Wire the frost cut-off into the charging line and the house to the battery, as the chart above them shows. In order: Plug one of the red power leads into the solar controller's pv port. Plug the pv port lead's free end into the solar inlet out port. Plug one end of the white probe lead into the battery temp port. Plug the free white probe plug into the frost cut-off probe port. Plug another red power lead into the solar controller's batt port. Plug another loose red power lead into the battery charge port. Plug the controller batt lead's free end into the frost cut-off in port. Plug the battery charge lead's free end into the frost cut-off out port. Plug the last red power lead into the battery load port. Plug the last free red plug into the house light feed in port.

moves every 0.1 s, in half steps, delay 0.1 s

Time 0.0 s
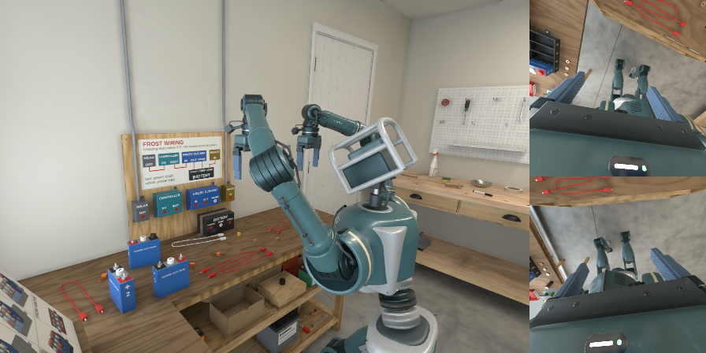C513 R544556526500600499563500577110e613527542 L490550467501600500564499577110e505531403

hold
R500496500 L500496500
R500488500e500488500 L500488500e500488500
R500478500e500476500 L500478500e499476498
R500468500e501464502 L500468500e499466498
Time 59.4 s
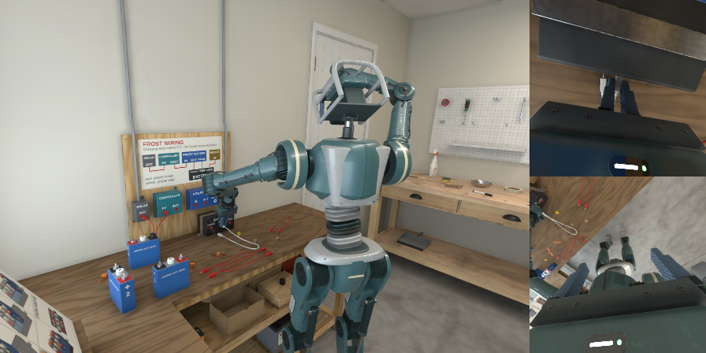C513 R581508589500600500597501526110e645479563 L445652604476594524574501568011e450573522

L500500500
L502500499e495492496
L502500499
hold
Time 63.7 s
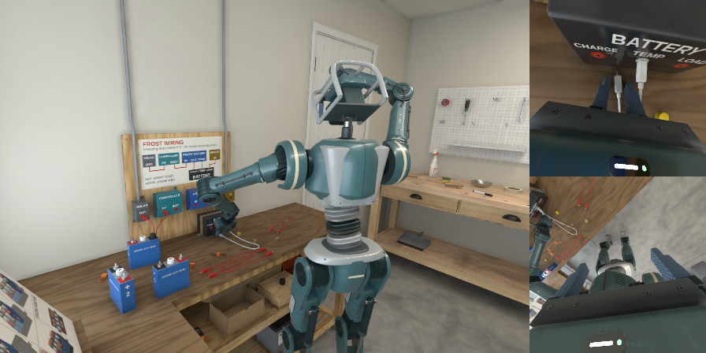C513 R580508590500600499597500526110e645479563 L443661597466581548581500558026e447575510

L499500503500500500474
hold
hold
hold
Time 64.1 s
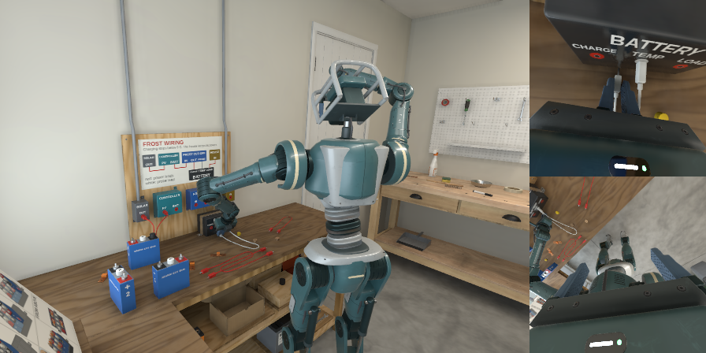C513 R580508590500600499597500526110e645479563 L443661597466581548581500558012e447575510

hold
hold
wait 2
L501488497
L502476495
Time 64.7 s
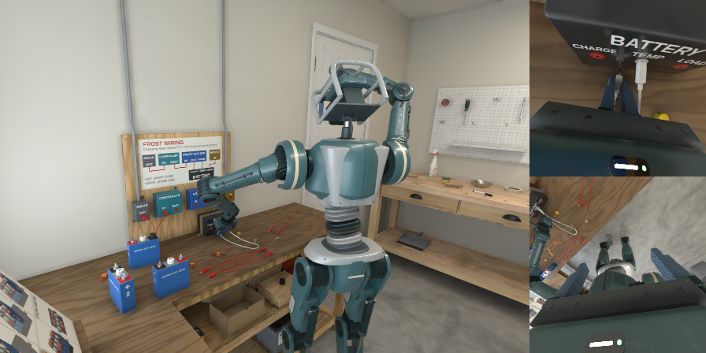C513 R580508590500600499597500526110e645479563 L443661597466581548581500558011e447575510

L502456492500496500500e489472488
L504438491500494500500e486464482
L506426494500492500500e486464482
L508420502500492500500
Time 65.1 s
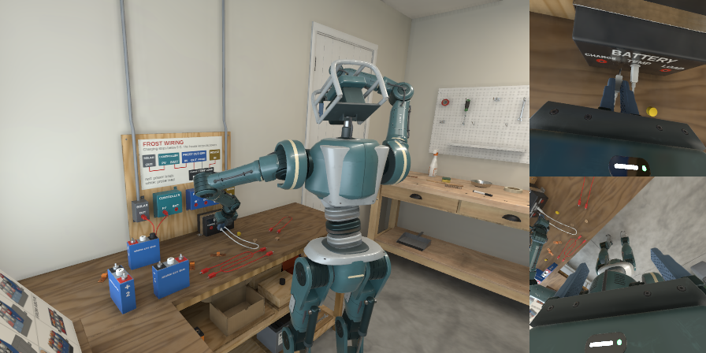C513 R580508590500600499597500526110e645479563 L443650595464581547579500561011e445570507

L508418516500492500500
L509418529500492500500
L508420532498494501500
L506426528498496501500
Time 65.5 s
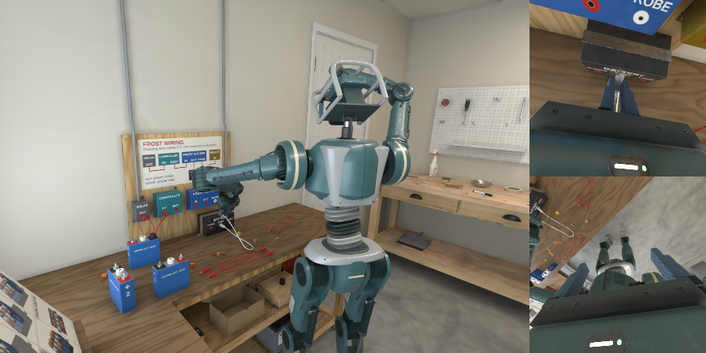C513 R580508590500600499597500526110e645479563 L446632599462581545576500565011e444565507

L497442524500496500500
L491464521500496500500
L487486518
L487502514500498500500
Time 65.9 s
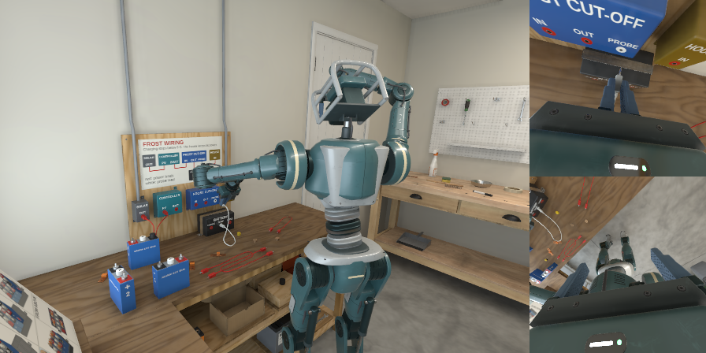C513 R580508590500600499597500526110e645479563 L445621604460581543574500568011e444563511

L493504508
hold
hold
hold
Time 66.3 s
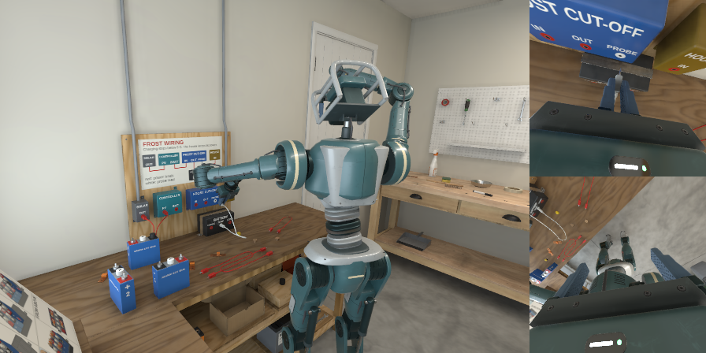C513 R580508590500600499597500526110e645479563 L443621606460581543573500568011e444563512

L500502500
hold
hold
hold
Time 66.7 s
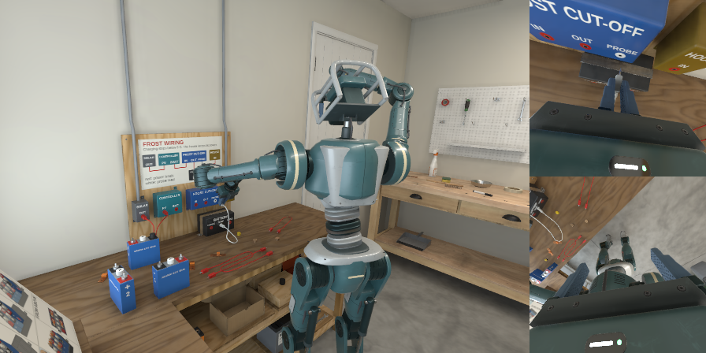C513 R580508590500600499597500526110e645479563 L443622606460581543573500568011e444563512

hold
hold
hold
hold
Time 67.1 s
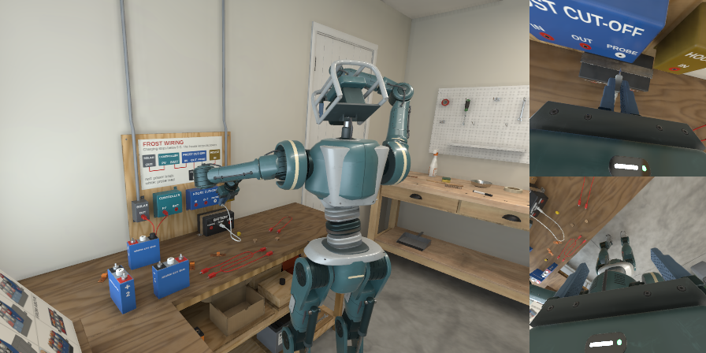C513 R580508590500600499597500526110e645479563 L443622606460581543573500568011e444563512

hold
L491494505
L481488508
L477488512
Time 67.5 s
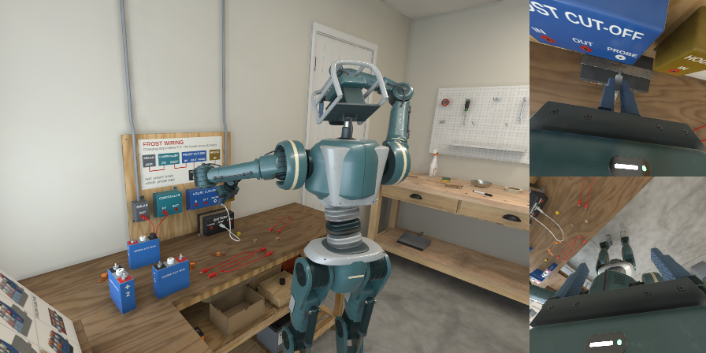C513 R580508590500600499597500526110e645479563 L442621606460581543573500568011e444563512

L479492516501498502500
L483496518
L484500517
L481500519
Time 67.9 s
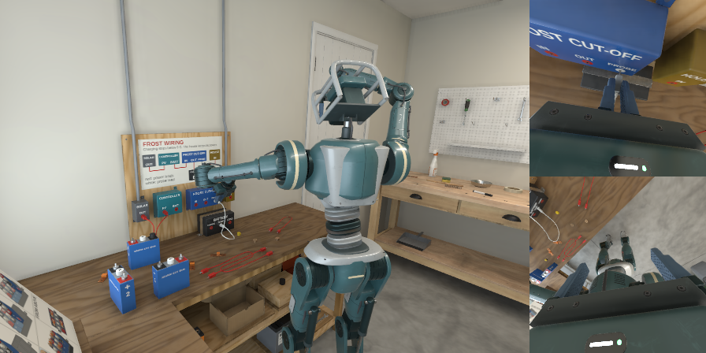C513 R580508590500600499597500526110e645479563 L438619609459581542573501569011e444563514

L481500519
L478500523
L480500522
L477500521
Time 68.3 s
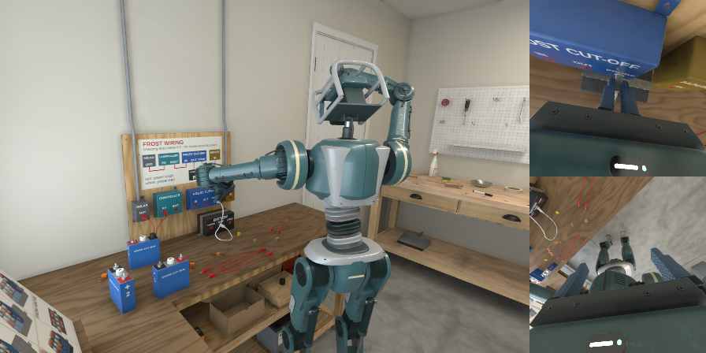C513 R581508589500600500597501526110e645479563 L437619611460582541573501568011e445564516

hold
hold
hold
hold
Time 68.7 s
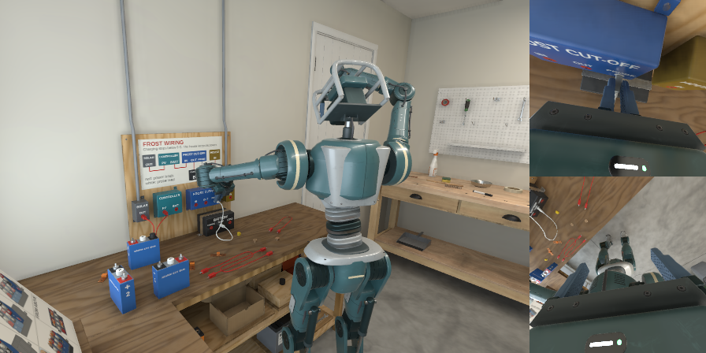C513 R581508589500600500597501526110e645479563 L437619611461583541573501568011e445564516

hold
hold
L476500527e502498508
L474500527e502496512
L472500528
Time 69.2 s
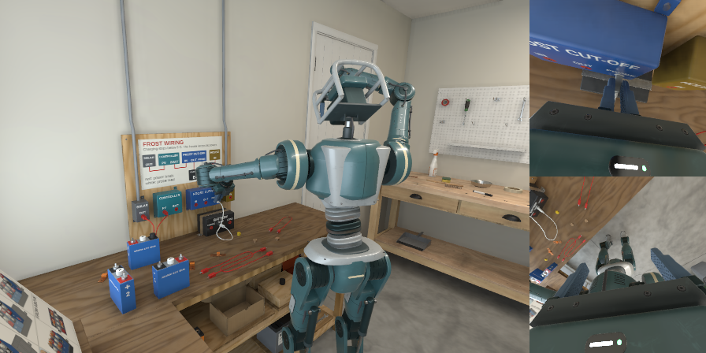C513 R581508589500600500597501526110e645479563 L437619611461583540573501568011e445563517

hold
hold
L479500520
L487502514
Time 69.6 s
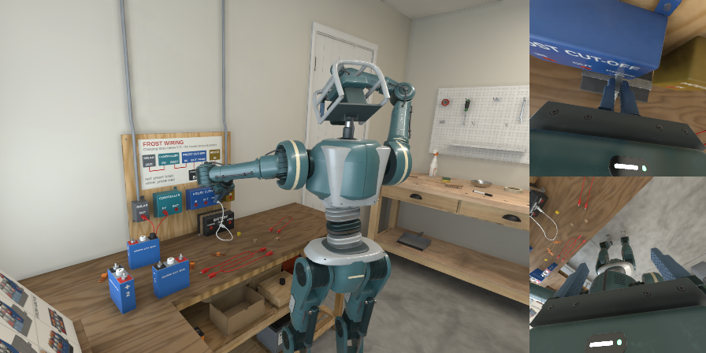C513 R581508589499600500597501526110e645479563 L437619611461583540573501568011e445563517

L494502506
L500502500
L502502499504500503500
hold
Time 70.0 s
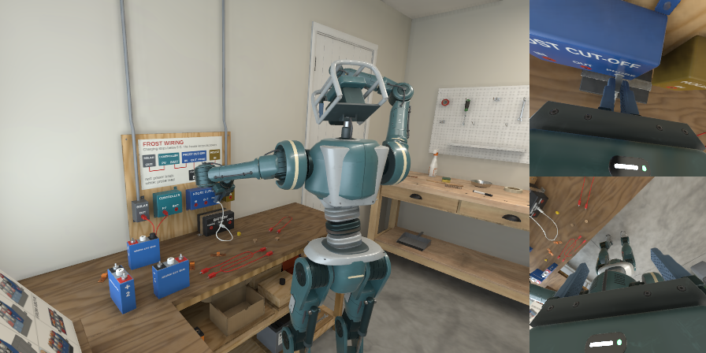C513 R580508590500600499597500525110e645479563 L437620611460581542573501568011e444563515

hold
hold
hold
hold
L502500499500500500518
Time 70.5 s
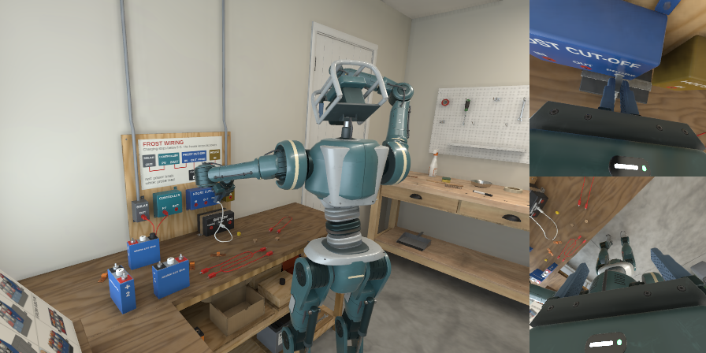C513 R580508590500600499597500526110e645479563 L437620611460581543573501568011e445563515

hold
hold
hold
hold
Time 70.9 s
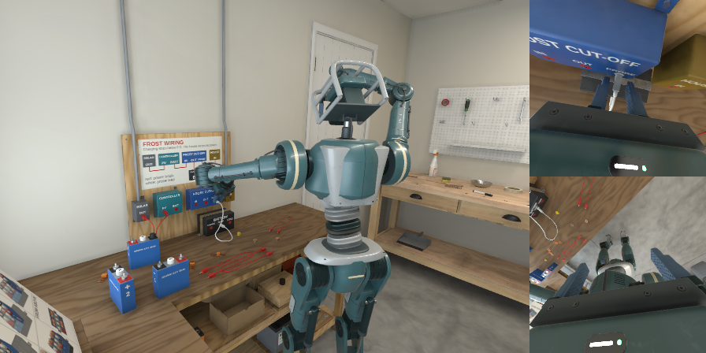C513 R580508590500600499597500526110e645479563 L437620611460581543573501568029e445563515

hold
L505492493
L515482485500504500500
L529480473500512500503
L546486460499522498500
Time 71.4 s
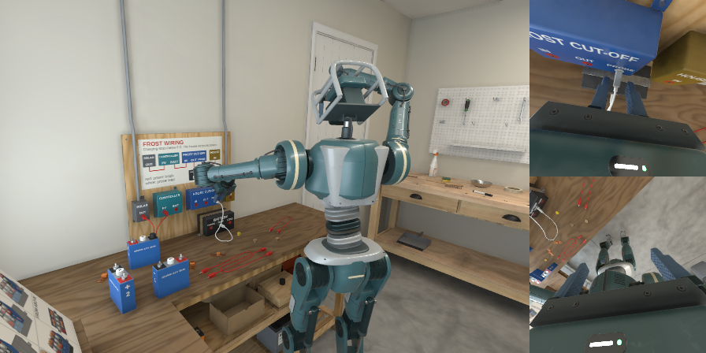C513 R580508590500600499597500526110e645479563 L439617608461581544575501566029e444562513

L564502450496536497500
L573520446496546497500
L577532441496552497500
L579536440495554496500
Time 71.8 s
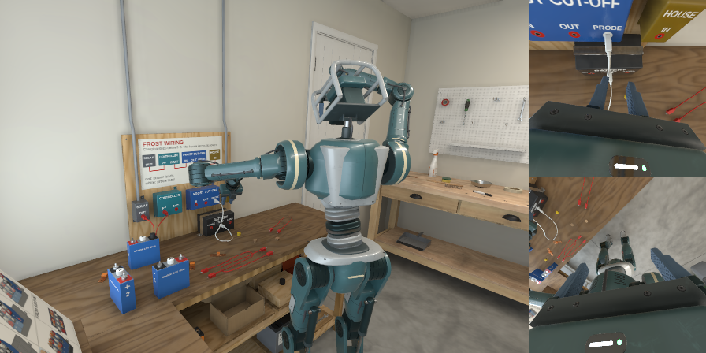C513 R580508590500600499597500526110e645479563 L454619597475582551591501542032e442558502

L579534440494556497500
L580536437495556498500
L580536437495554498500
L580536437495554498500
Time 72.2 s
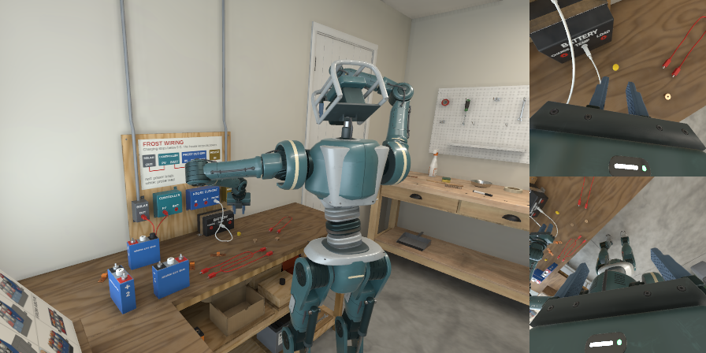C513 R580508590500600499597500526110e645479563 L471627584499585553600501501032e442555492

L578538438496556500500
L575542437496556500500
L570548440496554500500
L564550446496554502500
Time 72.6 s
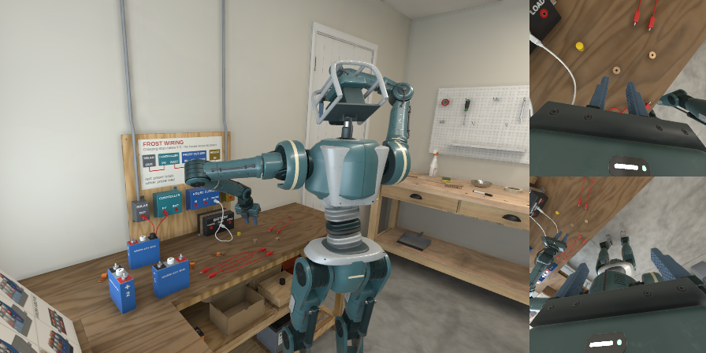C513 R580508590500600499597500526110e645479563 L488636570520586546592500460032e442554488

L554554453496550502500
L543556461496546502500
L531546472496534502500
L518530483498522501500e500510521
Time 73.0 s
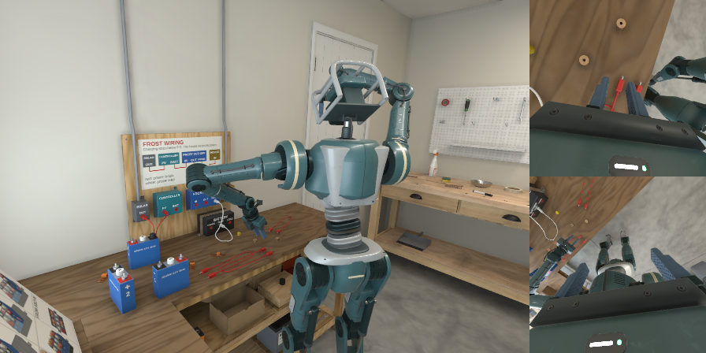C513 R580508590500600499597500526110e645479563 L500648561533588534572500430032e443559491

L508514494498510501500e499502516
L502504499e500502504
hold
L498500501500500500500
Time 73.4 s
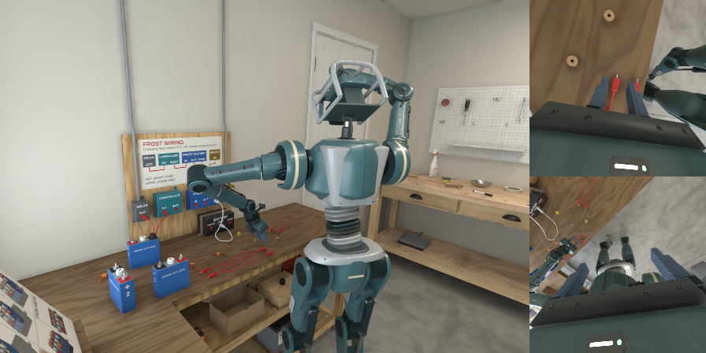C513 R580508590500600499597500526110e645479563 L501650559535588531567500426032e443561494

hold
hold
L500518500
L497536499
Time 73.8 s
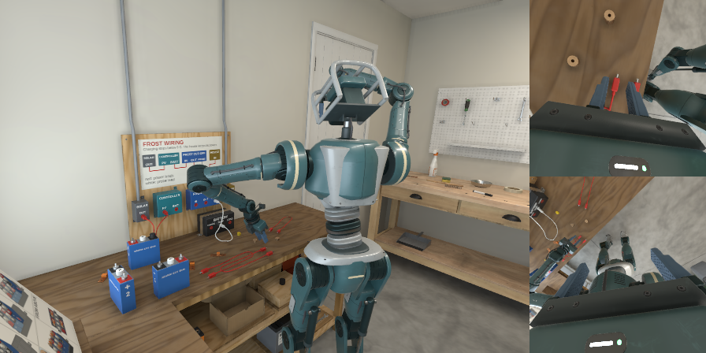C513 R580508590500600499597500526110e645479563 L501651560535588531567500426032e443561494

L497542499
L497542499
L500534500
L500522500
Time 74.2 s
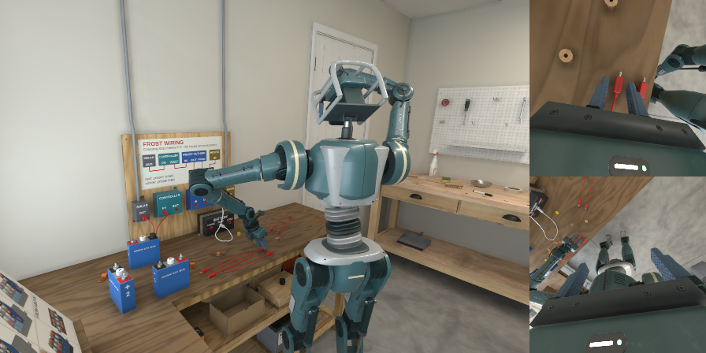C513 R580508590500600499597500526110e645479563 L501660560535588531567500426032e443565497

L500510500
hold
hold
L500500500500500500468
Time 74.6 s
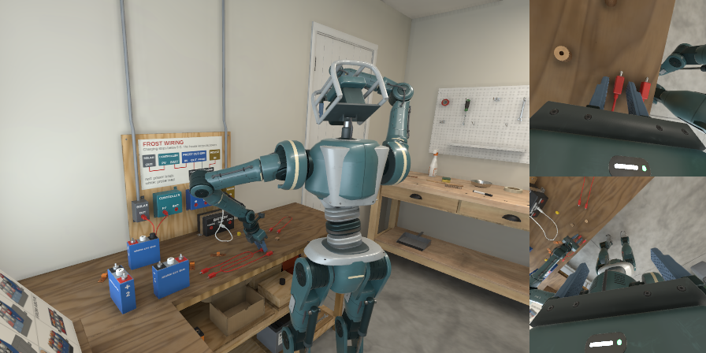C513 R580508590500600499597500526110e645479563 L501662559535588531567500426032e444567498

hold
hold
hold
hold
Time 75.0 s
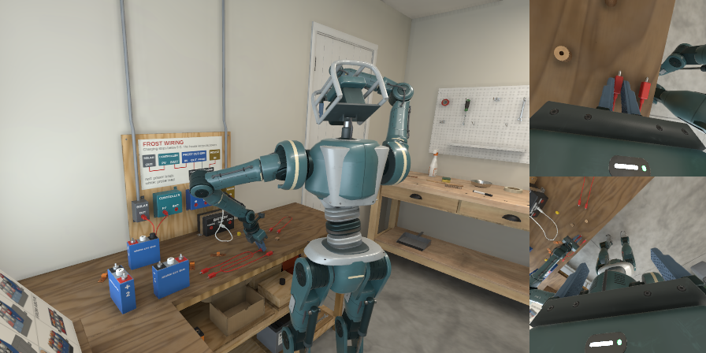C513 R580508590500600499597500526110e645479563 L501662559535588531567500426013e444567498

hold
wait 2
L497486499
L492472498
L479452495500498500500
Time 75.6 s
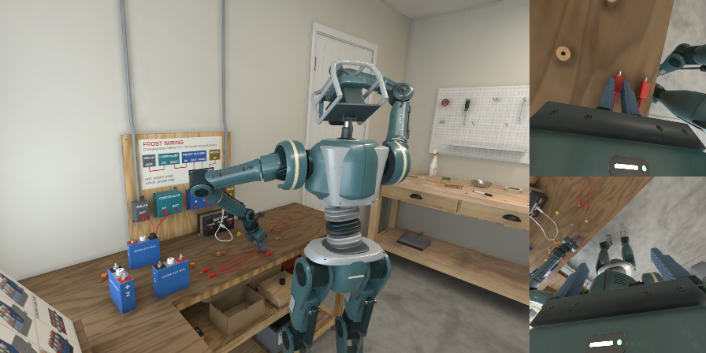C513 R580508590500600499597500526110e645479563 L500660559535588531567500426013e444566497

L466434491500496500500
L451424488502496499500
L440420484501494497500
L434420483501494497500
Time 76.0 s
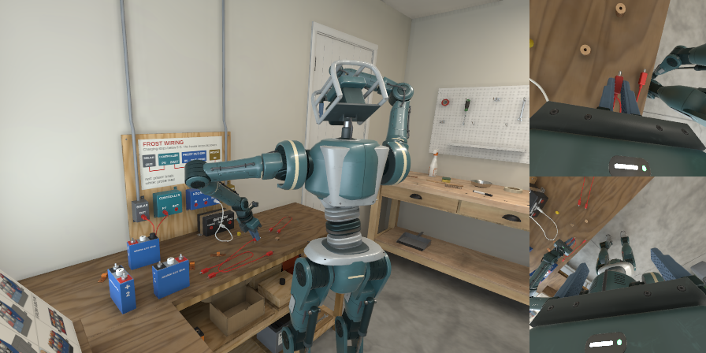C513 R580508590500600499597500526110e645479563 L493648558534588533569500427013e443555488

L434420483502494499500
L432420482502492499500
L432420482499492498500
L431420485499492498500
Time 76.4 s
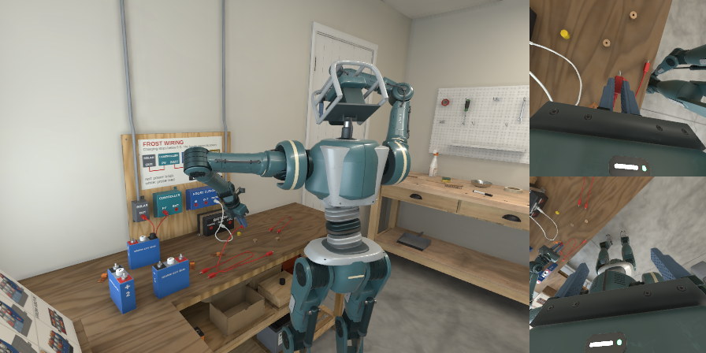C513 R580508590500600499597500526110e645479563 L476627553533588536573500432013e446542472

L431420485501492497500e530476446
L430420483502492499500e530486450
L430420483502492499500
L430420487502490499500
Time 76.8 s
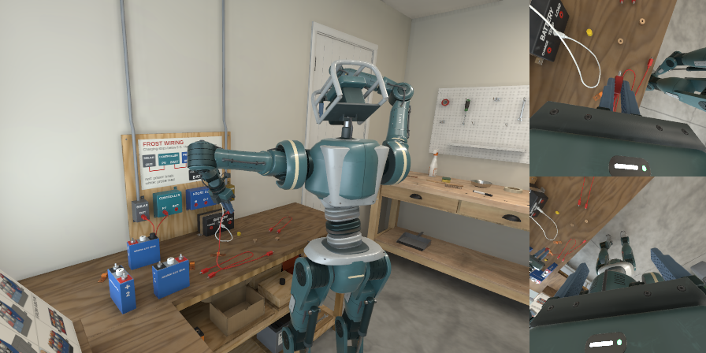C513 R580508590500600499597500526110e645479563 L461609549531587538577500437013e453535460

L428420493502486499500
L427422503501480497500
L427424512503474496500
L425426524504466498500
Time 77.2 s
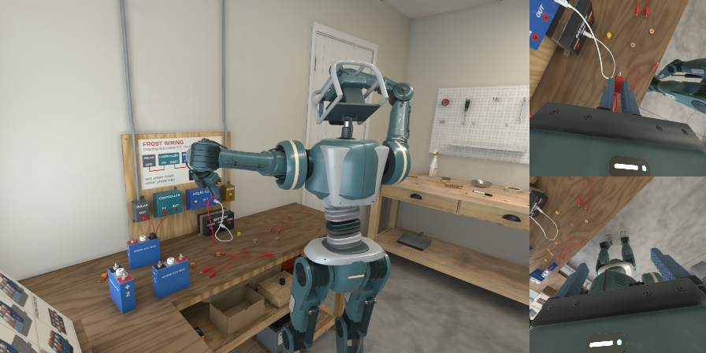C513 R580508590500600499597500526110e645479563 L447593547528586542583500445013e457534455

L424430536506458499500
L426438553506448499500
L426446566509440500500
L429460571509434500500
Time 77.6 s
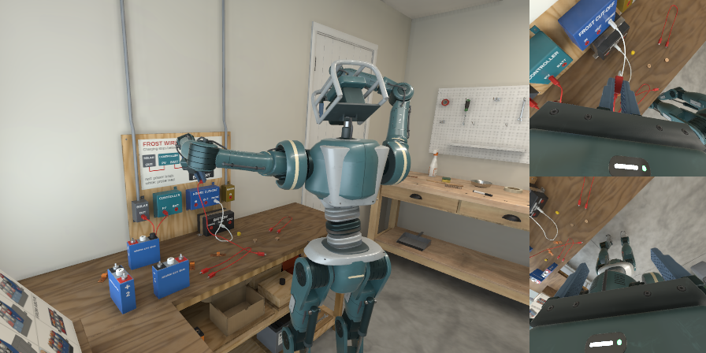C513 R580508590500600499597500526110e645479563 L429576557512583554598500479013e454534458

L431478570507430501500
L436510559504430503500
L444542543501434502500
L455572522498446501500
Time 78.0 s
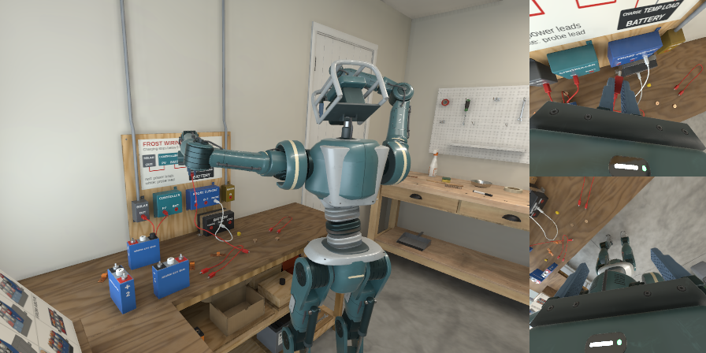C513 R580508590500600499597500526110e645479563 L414574570483581556595500530013e449536468

L467594502496458500500
L481606485492470498500
L488608477491478496500
L488606477492482493500
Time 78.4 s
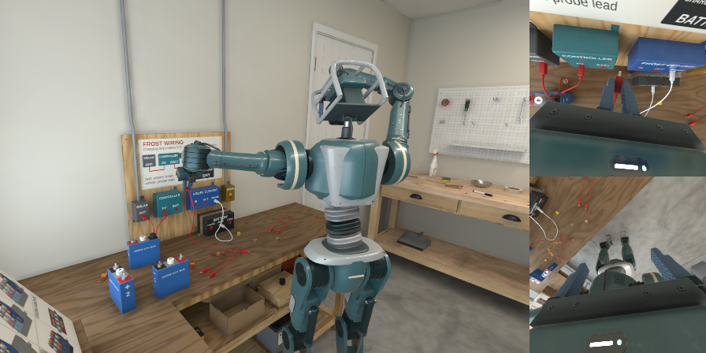C513 R580508590500600499597500526110e645479563 L407595570469583546583500556013e446538474

L488600481492484493500
L484586495493486495500
L480570504494488497500
L484548508495492498500
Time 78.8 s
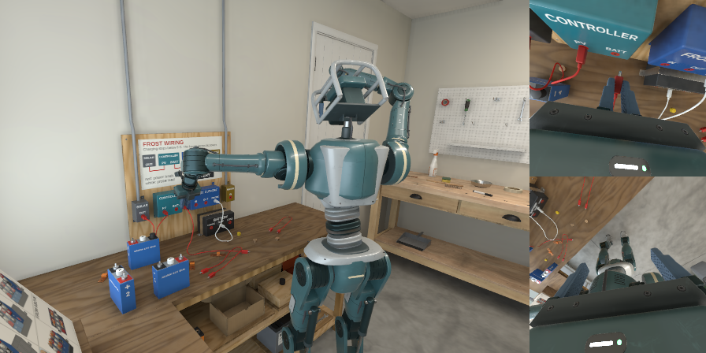C513 R580508590500600499597500526110e645479563 L404615568468587537576500565013e444543479

L489528508496494497500
L494512506
hold
hold
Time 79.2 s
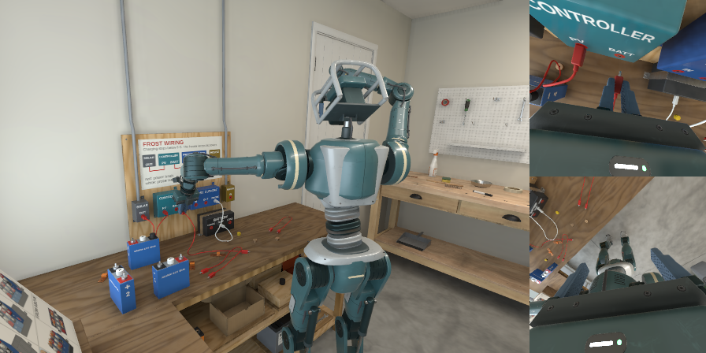C513 R580508590500600499597500526110e645479563 L402621569468588534573500568013e443548484

L490494503501500502500
L481490508504500503500
L479492511
L480494513
